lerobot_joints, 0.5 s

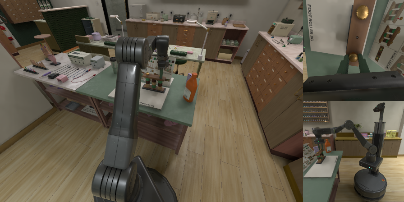R joints 43 51 42 0 88 84, 502 -495 150, 0 0 -100, 80 -59 0, 24. Torso joints 236. Base. Head -32 43. Camera -98 -46 594, 62 -38 -68, -52 -85 0
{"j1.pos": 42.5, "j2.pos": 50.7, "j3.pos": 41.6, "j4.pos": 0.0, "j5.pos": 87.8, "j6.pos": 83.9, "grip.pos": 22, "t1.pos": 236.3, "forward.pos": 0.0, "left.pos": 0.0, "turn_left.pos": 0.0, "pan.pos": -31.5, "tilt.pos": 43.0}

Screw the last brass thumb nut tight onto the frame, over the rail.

{"j1.pos": 42.3, "j2.pos": 50.7, "j3.pos": 41.5, "j4.pos": -0.3, "j5.pos": 87.8, "j6.pos": 147.2, "grip.pos": 17, "t1.pos": 236.3, "forward.pos": 0.2, "left.pos": 0.0, "turn_left.pos": 0.0, "pan.pos": -31.4, "tilt.pos": 43.0}
